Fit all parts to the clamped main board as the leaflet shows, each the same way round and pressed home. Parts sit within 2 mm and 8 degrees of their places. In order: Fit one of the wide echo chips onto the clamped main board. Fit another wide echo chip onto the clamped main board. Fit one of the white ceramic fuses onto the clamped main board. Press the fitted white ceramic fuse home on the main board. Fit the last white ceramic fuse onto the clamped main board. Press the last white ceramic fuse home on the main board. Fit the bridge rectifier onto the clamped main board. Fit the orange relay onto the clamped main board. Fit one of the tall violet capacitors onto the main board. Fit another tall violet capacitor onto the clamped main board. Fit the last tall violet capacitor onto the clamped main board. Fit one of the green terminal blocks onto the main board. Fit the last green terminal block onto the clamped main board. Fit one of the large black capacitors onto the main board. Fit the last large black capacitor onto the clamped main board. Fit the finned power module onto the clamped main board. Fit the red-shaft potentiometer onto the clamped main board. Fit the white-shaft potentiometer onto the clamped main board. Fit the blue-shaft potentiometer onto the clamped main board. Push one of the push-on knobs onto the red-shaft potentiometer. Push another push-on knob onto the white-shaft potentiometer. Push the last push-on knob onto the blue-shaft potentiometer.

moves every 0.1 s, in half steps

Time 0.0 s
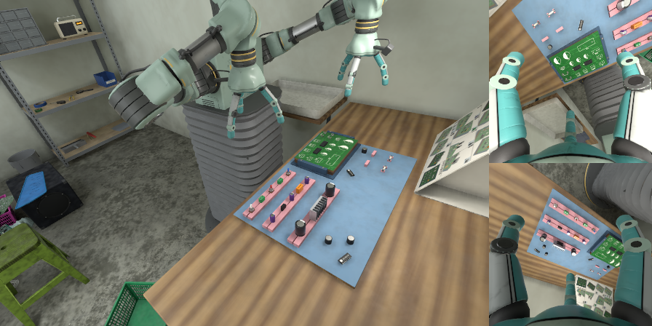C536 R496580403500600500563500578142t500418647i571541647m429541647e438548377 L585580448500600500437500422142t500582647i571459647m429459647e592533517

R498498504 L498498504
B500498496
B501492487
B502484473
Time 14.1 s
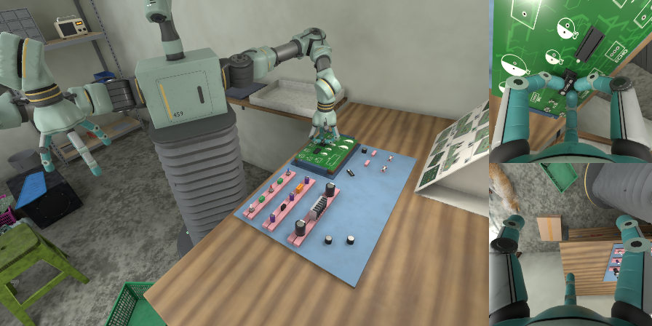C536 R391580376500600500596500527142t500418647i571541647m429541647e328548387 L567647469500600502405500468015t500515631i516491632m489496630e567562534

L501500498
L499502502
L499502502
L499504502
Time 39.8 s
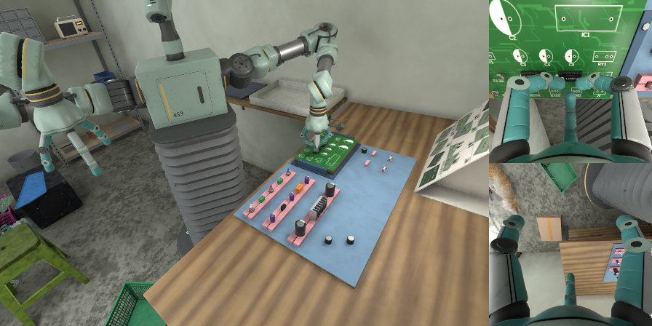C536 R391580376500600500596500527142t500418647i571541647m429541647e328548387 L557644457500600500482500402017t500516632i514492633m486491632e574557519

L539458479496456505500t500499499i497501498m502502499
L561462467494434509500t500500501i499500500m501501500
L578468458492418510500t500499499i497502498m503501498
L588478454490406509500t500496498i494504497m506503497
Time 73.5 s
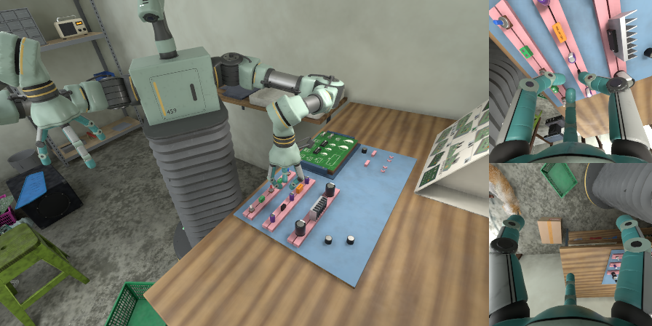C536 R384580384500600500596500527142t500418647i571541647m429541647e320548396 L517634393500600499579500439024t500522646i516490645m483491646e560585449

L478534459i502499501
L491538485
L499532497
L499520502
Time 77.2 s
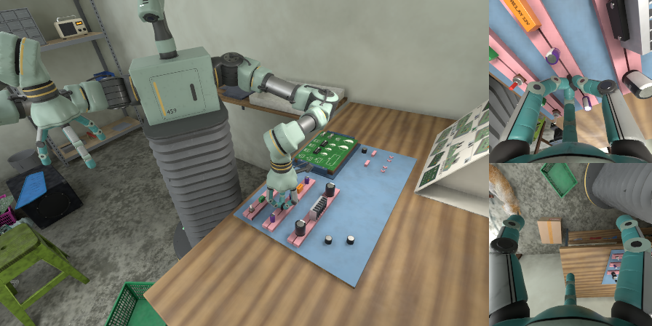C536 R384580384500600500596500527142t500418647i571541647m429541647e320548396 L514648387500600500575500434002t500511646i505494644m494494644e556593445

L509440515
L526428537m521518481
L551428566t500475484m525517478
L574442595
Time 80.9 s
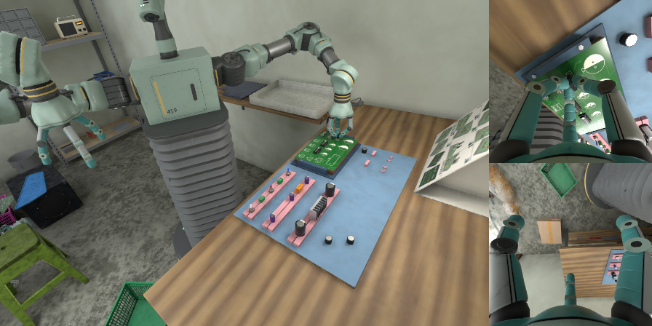C536 R384580384500600500596500527142t500418647i571541647m429541647e320548396 L585643475502600498575498433002t500511646i505494644m494494644e562557537

L497506501
L497508501
hold
hold
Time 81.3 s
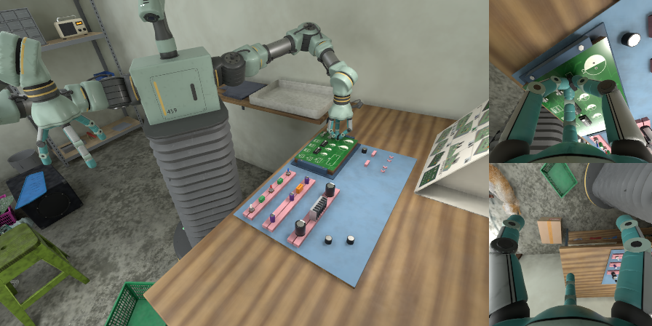C536 R384580384500600500596500527142t500418647i571541647m429541647e320548396 L585645475502600498575498433002t500511646i505494644m494494644e562557537

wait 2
L499504502
L499510502
L499514502
L499518502500502500500t500476484
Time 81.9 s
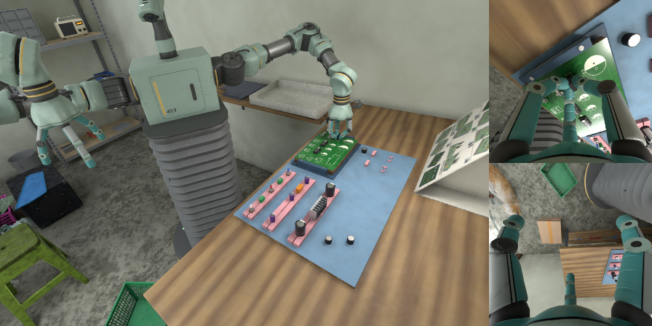C536 R383580384500600500596500527142t500418647i571541647m429541647e320548396 L585645475502600498575497434002t500510646i505494643m494494644e562557537

L499520502
L499518502
Li477517479m524517479
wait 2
L499510502t500487493i487509491m513509491
L499504502t500501500i499500500m501500500
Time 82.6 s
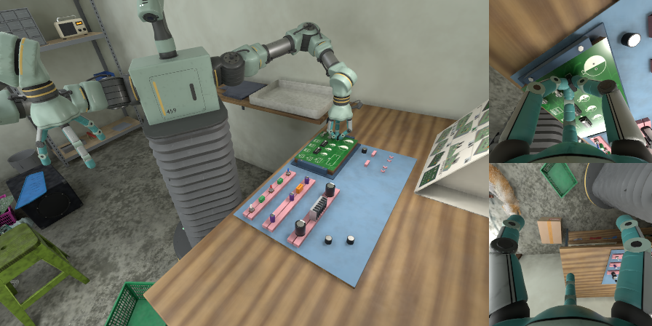C536 R383580384500600500596500527142t500418647i571541647m429541647e320548396 L585646475502600498574497433002t500510645i505493643m494494644e562558536

L497502501t500502500i501499500m499499500
L497498503t500502500i502499500m498499500
Lt500503500i503499500m497499500
L498492504t500508501i508497501m493497501
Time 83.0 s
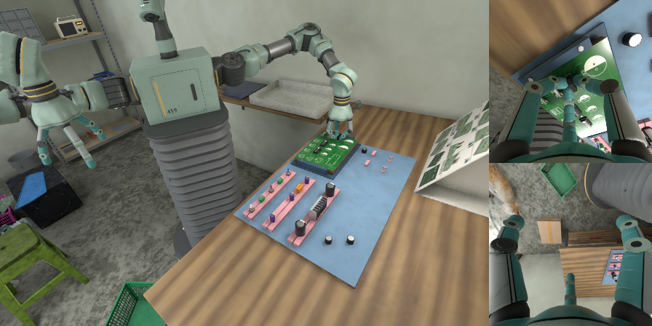C536 R384580384500600500596500527142t500418647i571541647m429541647e320548396 L585646475502600498574497433008t500514646i507491644m492492644e562557537

L497484501t500513501i513496502m489496502
L496472498t500509501m489496502
L487456488i508498501
L475442470i504499501
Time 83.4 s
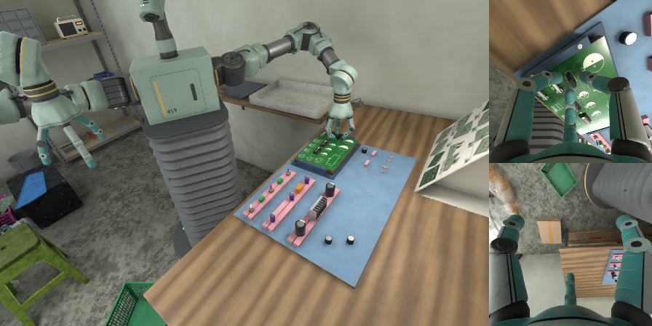C536 R384580384500600500596500527142t500418647i571541647m429541647e320548396 L584642474502600498574497433031t500525647i520488646m480488646e562557537

L452444442m498500500e514512476
L430454413
L412470393502498501500m499500500
L406482382
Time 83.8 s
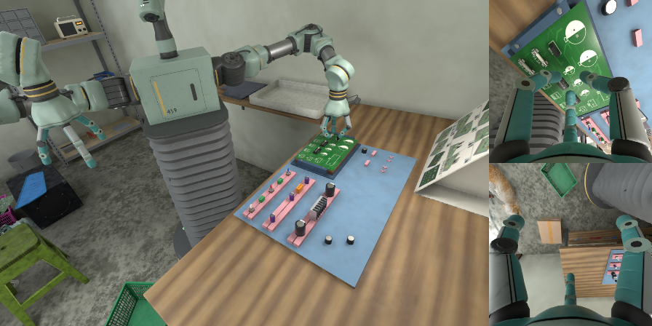C536 R384580384500600500596500527142t500418647i571541647m429541647e320548396 L575635462502600498574497433034t500525647i521487647m479488646e565559531

L402492380
L401496378
L398496379499500502500
L399496377
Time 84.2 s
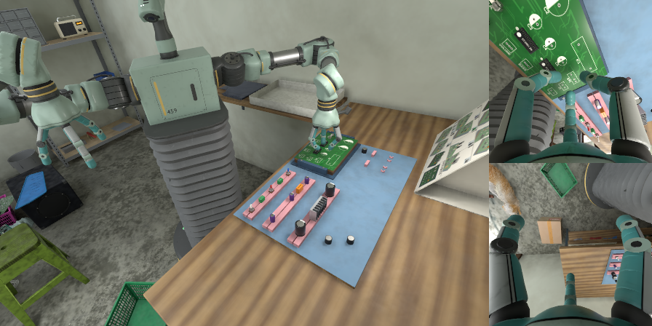C536 R384580384500600500596500527142t500418647i571541647m429541647e320548396 L559634442501600499575498434034t500525647i521487647m478487646e572570512

L399496377499498502500e511566340
L401498378e499554333
L405498383502498501500e488548339
L410500392e478540348
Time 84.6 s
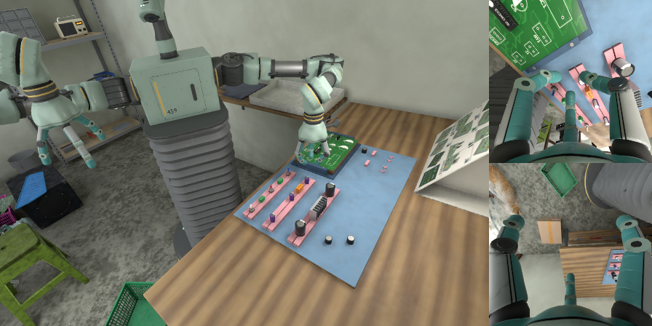C536 R384580384500600500596500527142t500418647i571541647m429541647e320548396 L543634422501600499575499434034t500525647i521487647m478487646e573579486

L420506405e473534370
L433514421
L457528448
L476538473
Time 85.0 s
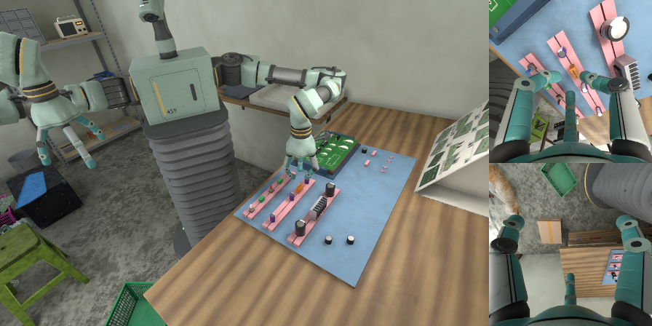C536 R384580384500600500596500527142t500418647i571541647m429541647e320548396 L531636408500600500575500434034t500525647i521487647m478487646e568585467

L492538493
L497528501
L501514503
L499506502
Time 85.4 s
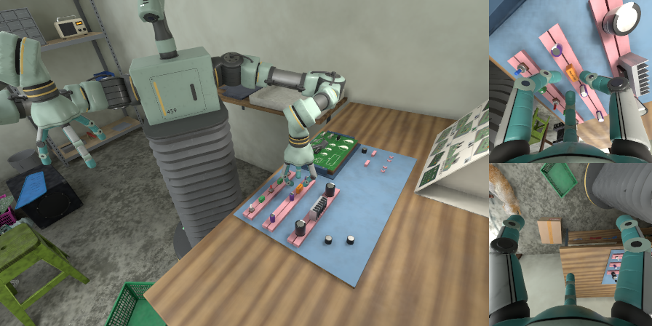C536 R384580384500600500596500527142t500418647i571541647m429541647e320548396 L530642407500600500575500434034t500525647i521487647m478487646e567588466

hold
hold
L499498502
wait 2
L499506502
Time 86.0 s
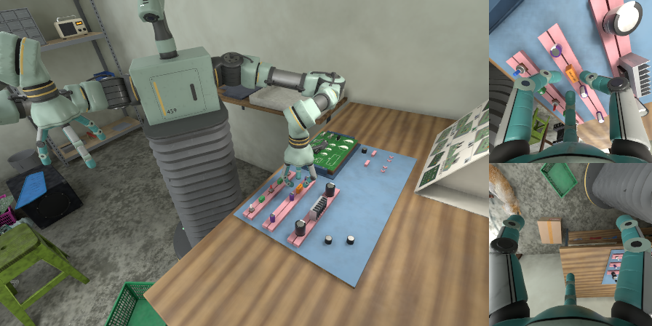C536 R384580384500600500596500527142t500418647i571541647m429541647e320548396 L530642406500600500575500434034t500525647i521487647m478487646e567588466

L499514502
L499524502
L499530502
L499528502
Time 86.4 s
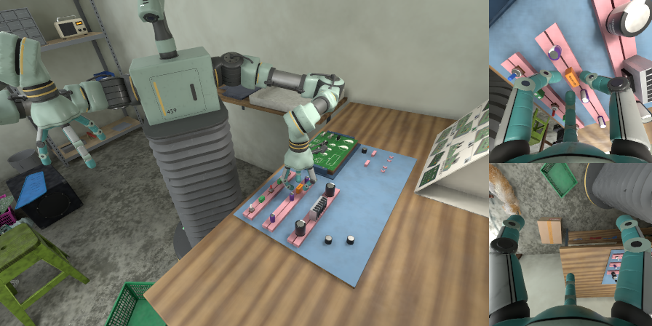C536 R384580384500600500596500527142t500418647i571541647m429541647e320548396 L530647406500600500575500434034t500525647i521487647m478487646e567590467

L499520502
L501510503
hold
hold
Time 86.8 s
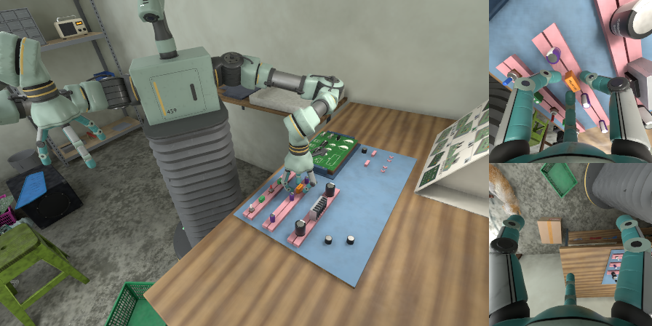C536 R384580384500600500596500527142t500418647i571541647m429541647e320548396 L531649407500600500575500434034t500525647i521487647m478487646e567591467

L499498502
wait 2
Lt500494500i496503500m504502500
hold
Lt500494500i496503500m504503500
Lt500494500i496502500m504503500
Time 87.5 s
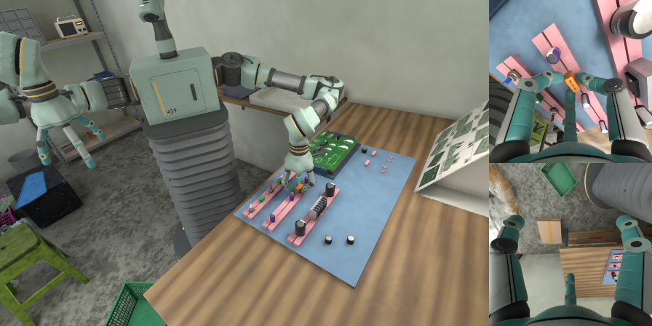C536 R384580384500600500596500527142t500418647i571541647m429541647e320548396 L530649407500600500575500434025t500519647i518490647m482489647e567591467

Lt500494500i496502500m504503500
Lt500499500i495502500m504502500
Lt500496498i496503498m504502498
Lt500489494i489507493m511507493
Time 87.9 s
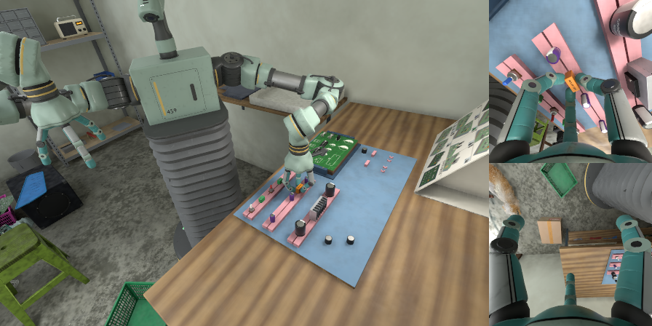C536 R384580384500600500596500527142t500418647i571541647m429541647e320548396 L530649407500600500575500434019t500517647i514491647m485491647e567591467

Lt500483491i484511489m518511489
Lt500482491i485511490m518512489
L498492504i489511493m512511492
L498482504t500483491i489510492m511510492
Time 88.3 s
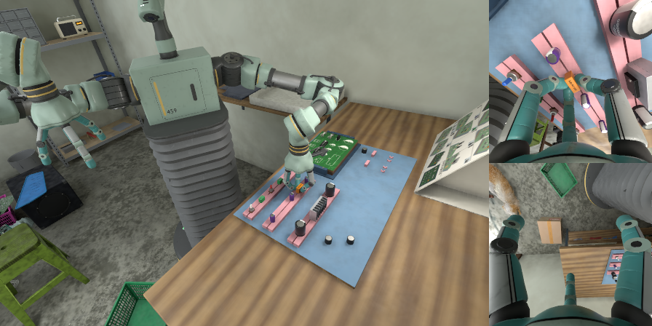C536 R384580384500600500596500527142t500418647i571541647m429541647e320548396 L531649406500600500575500434009t500516646i507492643m493492643e567591467

L501462507
L504440510
L520428530498500499500
L540426560496500498500
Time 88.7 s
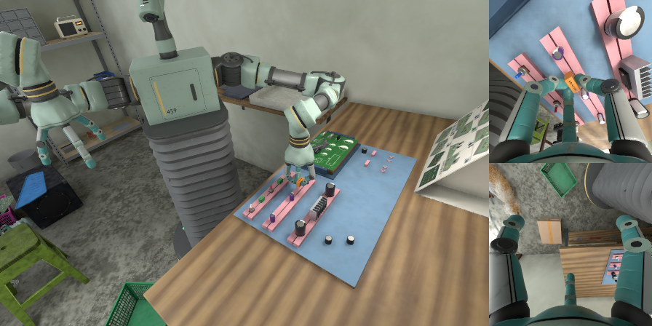C536 R384580384500600500596500527142t500418647i571541647m429541647e320548396 L531641408501600500575499434008t500515646i506492643m494492643e568587468

L562440592497500497500
L577460613496500494500
L580480621496500494500
L578492620496500494500
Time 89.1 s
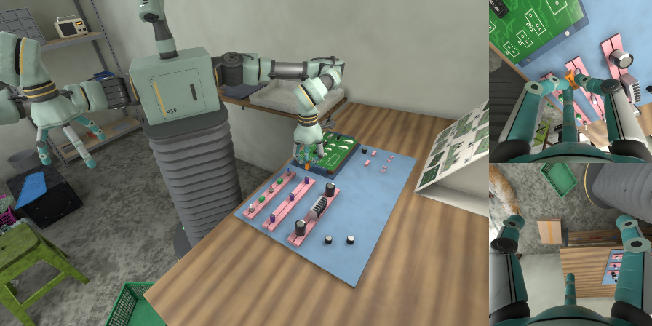C536 R384580384500600500596500527142t500418647i571541647m429541647e320548396 L543634424503600497575496434008t500515646i506492643m494492643e573579489

L571502607496500494500
L562510592
L545522570
L526536543499500497500
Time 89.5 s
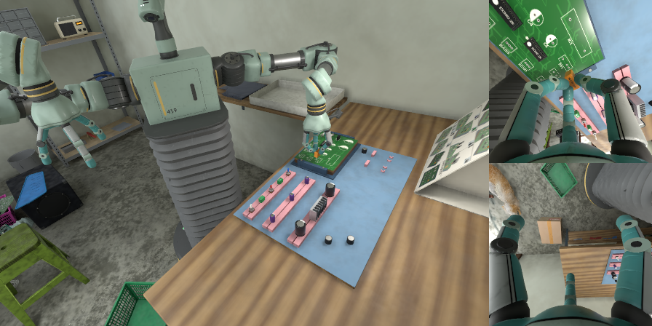C536 R384580384500600500596500527142t500418647i571541647m429541647e320548396 L554635440505600495575493434008t500515646i506492643m494492643e572571509

L511538520
L502532505
L499520502
hold
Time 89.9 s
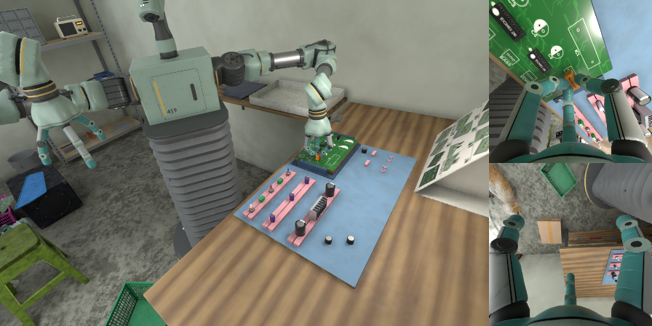C536 R384580384500600500596500527142t500418647i571541647m429541647e320548396 L555641442506600495575492434008t500515646i506492643m494492643e572571512

hold
hold
L499500502
hold
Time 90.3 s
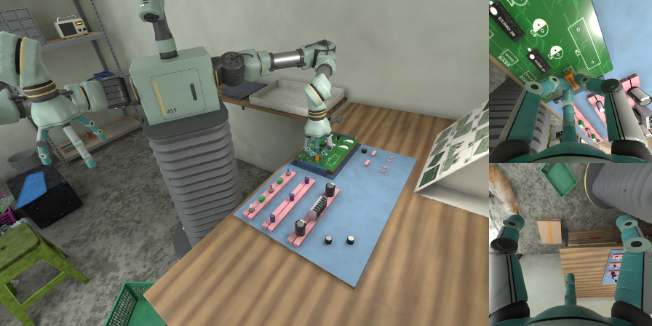C536 R384580384500600500596500527142t500418647i571541647m429541647e320548396 L555642442506600495575492434007t500515646i506492642m494492643e572571512

hold
hold
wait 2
L493504501493494497500
L487506499486490492500
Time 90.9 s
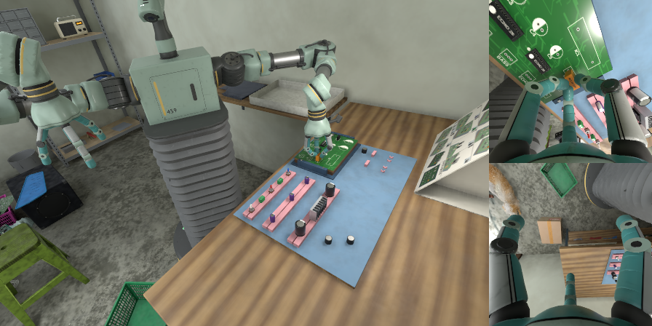C536 R384580384500600500596500527142t500418647i571541647m429541647e320548396 L555642442507599493576490436007t500515646i506492642m494492643e572571512

L487508501486490492500
L491508501
L496508500
L496510500
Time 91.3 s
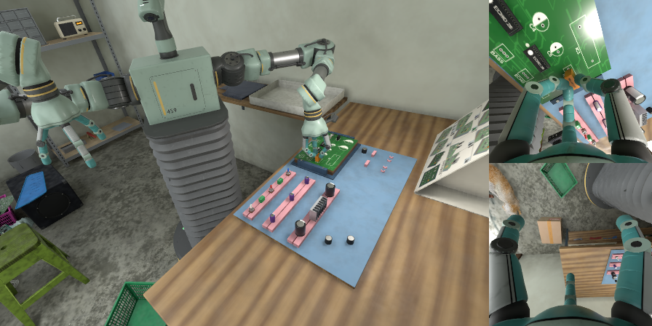C536 R384580384500600500596500527142t500418647i571541647m429541647e320548396 L554642442511599488578484439007t500515646i506492642m494492643e571570513

L496514500
L497516501
L497516501
L497516501
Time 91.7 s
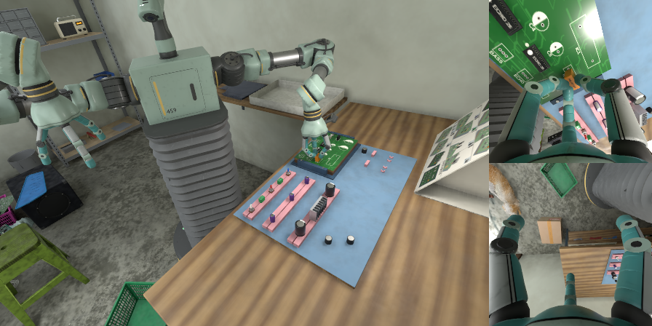C536 R383580384500600500596500527142t500418647i571541647m429541647e320548396 L554643442512599488578483439007t500515646i506492642m494492642e571570513

hold
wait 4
L497506501
L497498501
L496498498502502505500
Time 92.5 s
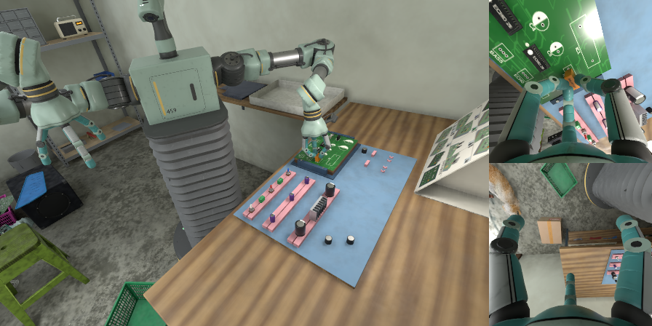C536 R384580384500600500596500527142t500418647i571541647m429541647e320548396 L554642442512599488578484439007t500515646i506492642m494492642e571570513

L496498498502504505500
hold
L496502500
L496506500
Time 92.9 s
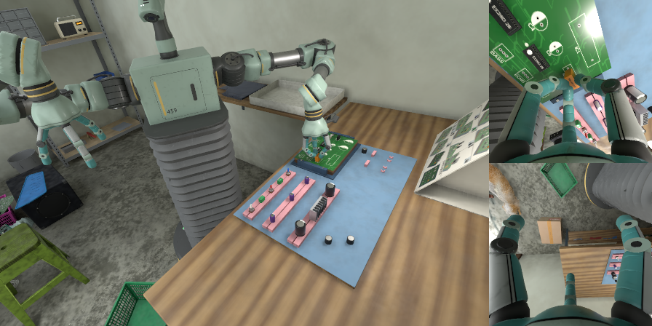C536 R384580384500600500596500527142t500418647i571541647m429541647e320548396 L554642441510599489577486438007t500515646i506492642m494492643e571570513

L496508500
L496510500
hold
hold
hold
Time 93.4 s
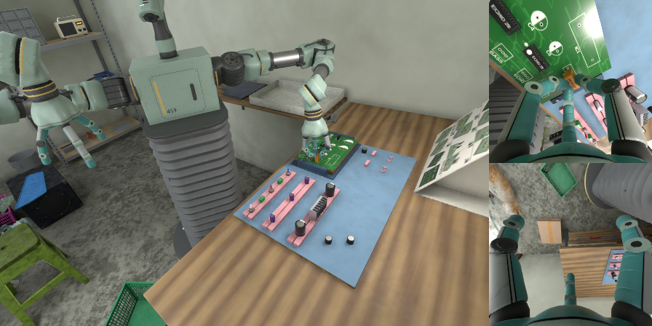C536 R384580384500600500596500527142t500418647i571541647m429541647e320548396 L554642441510599488577485438007t500515646i506492642m494492642e571570513

L496514500
L496520500
L496524500
L495528502
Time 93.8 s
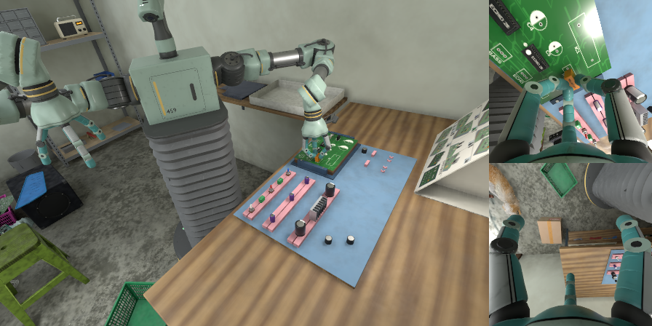C536 R383580384500600500596500527142t500418647i571541647m429541647e320548396 L554643441510599488577484438007t500515646i506492642m495492642e571570513

L497528503
hold
L497526501
hold
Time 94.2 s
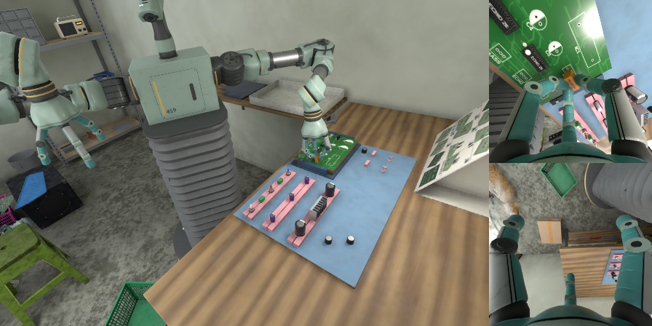C536 R383580384500600500596500527142t500418647i571541647m429541647e320548396 L554643441511599487577484438007t500515645i506492642m495492642e571570513

hold
hold
L497510503
L497500503
L497498503
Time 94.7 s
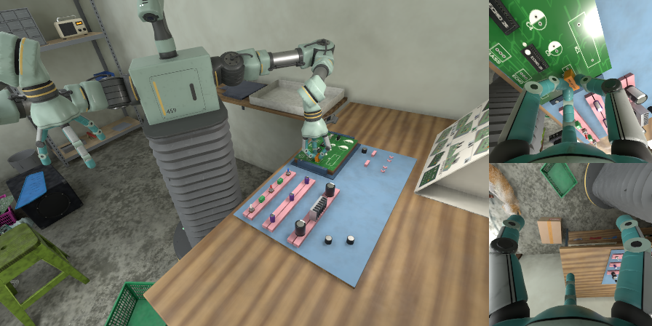C536 R383580384500600500596500527142t500418647i571541647m429541647e320548396 L554643441510599488577484438007t500515645i506492642m495492642e571570513

hold
hold
hold
hold
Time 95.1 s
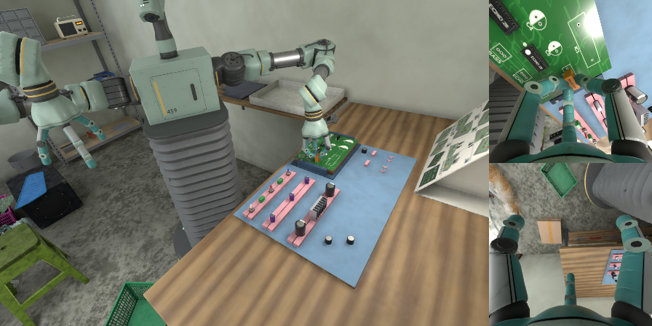C536 R384580384500600500596500527142t500418647i571541647m429541647e320548396 L554643441510599488577485438007t500516646i506492642m495492642e571570513

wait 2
L497498503
hold
L493496501500500500500
L491498501498498499500
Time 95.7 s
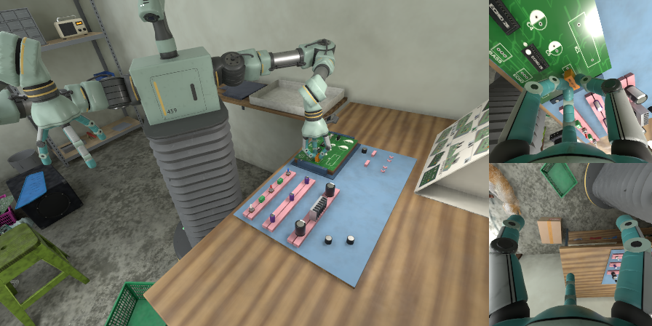C536 R384580384500600500596500527142t500418647i571541647m429541647e320548396 L554643441510599488577485438007t500516646i506492642m494492642e571570513

hold
L496500500
L497504501
L497506501
L497508501
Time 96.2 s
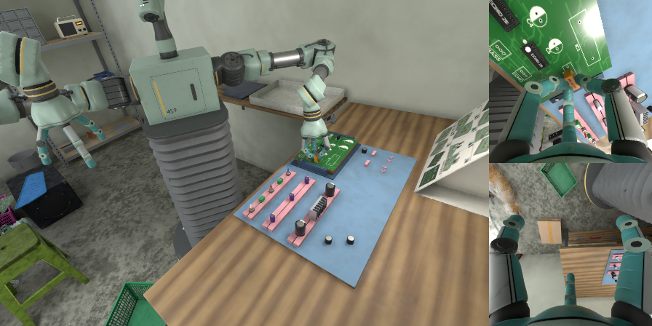C536 R384580384500600500596500527142t500418647i571541647m429541647e320548396 L553643441510599488578484439007t500516646i506492642m494492642e571570513

hold
hold
L499506502i491510493m509510493
hold
hold
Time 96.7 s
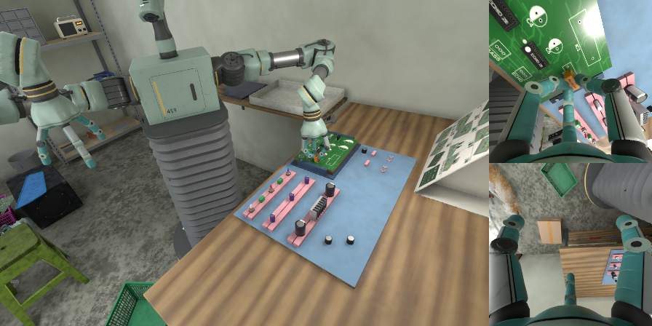C536 R384580384500600500596500527142t500418647i571541647m429541647e320548396 L553643441510599487578484439007t500516646i506492642m494492642e571570513

L499512502
L499518502
L499522502
L499526502t500484492
L499526502
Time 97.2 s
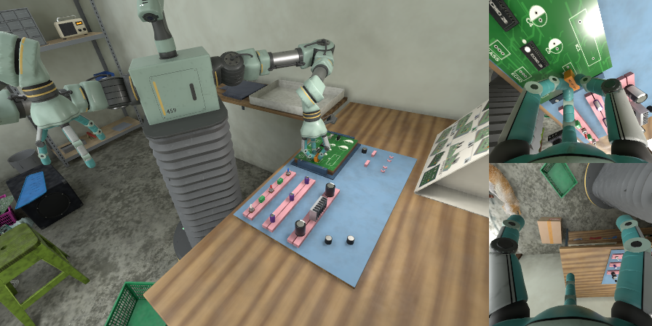C536 R383580384500600500596500527142t500418647i571541647m429541647e320548396 L553643441511599487578483439007t500515646i506492642m495492642e571570513

L499526502
hold
hold
hold
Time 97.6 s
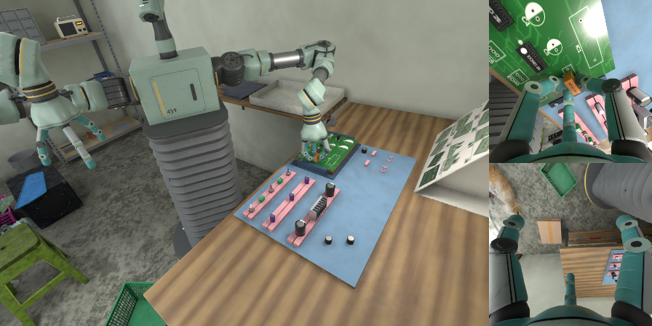C536 R384580384500600500596500527142t500418647i571541647m429541647e320548396 L553646441510599487578484439007t500516646i506493642m494493642e572571512

hold
L498508506
L498510504
L499510502
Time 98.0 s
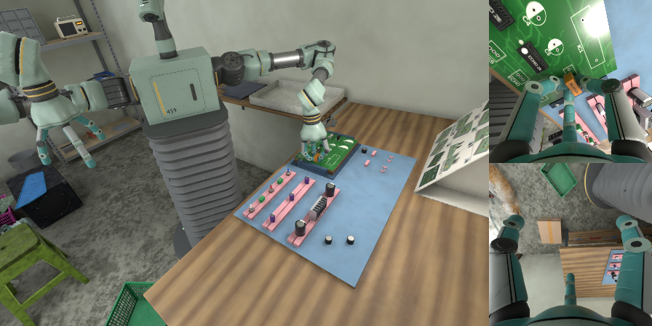C536 R383580384500600500596500527142t500418647i571541647m429541647e320548396 L553646441510599487578484439006t500515646i505494642m494494642e572571512

hold
hold
L499498502
L498488504i491508494
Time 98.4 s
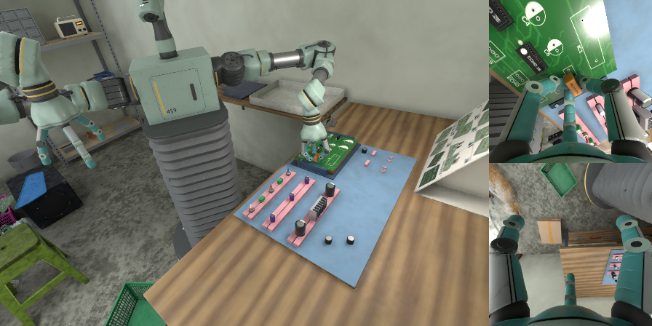C536 R384580384500600500596500527142t500418647i571541647m429541647e320548396 L553646441510599488578484439004t500514645i506494641m494494642e572571512

L503486503501506503500
L506486502500510500500
L509490504
L507494503
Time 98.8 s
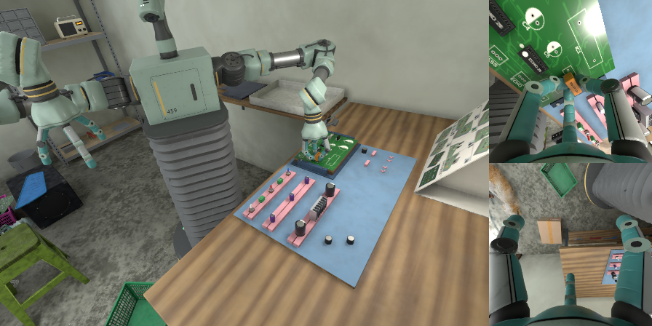C536 R384580384500600500596500527142t500418647i571541647m429541647e320548396 L554645441509599488575485436006t500515646i506493642m494493642e571570513

hold
hold
hold
L499496502
hold
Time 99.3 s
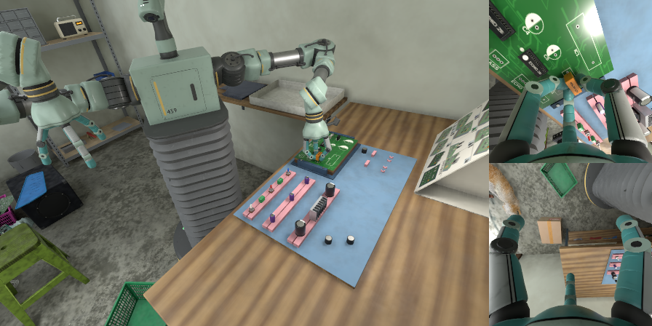C536 R384580384500600500596500527142t500418647i571541647m429541647e320548396 L555645441509599488575485436007t500516646i506493642m494493642e571570514

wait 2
L499500502499500497500
L499504502
L499504502499500497500
L499504502
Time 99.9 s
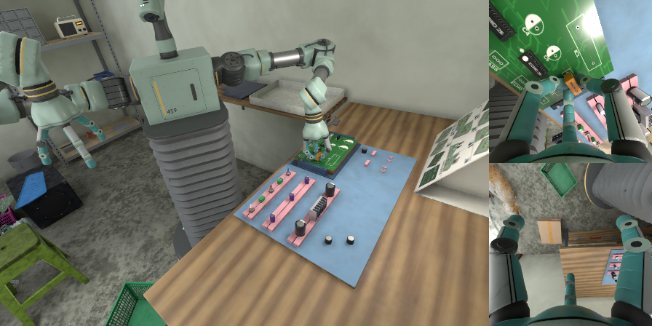C536 R384580384500600500596500527142t500418647i571541647m429541647e320548396 L555645441510599487575484436007t500516646i506493642m494493642e571570514

L499504502
L499506502
hold
L499502502
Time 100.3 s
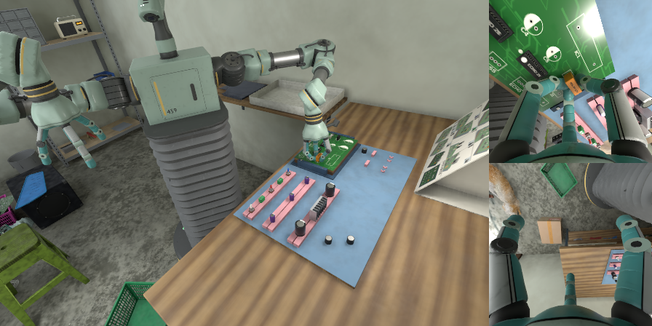C536 R384580384500600500596500527142t500418647i571541647m429541647e320548396 L555646441511599487575483436007t500516646i506493642m494493642e571570513

hold
hold
Lt500507500i505497501m495497501
Lt500507499i505497500m495497500
Lt500506499i505497501m495497501
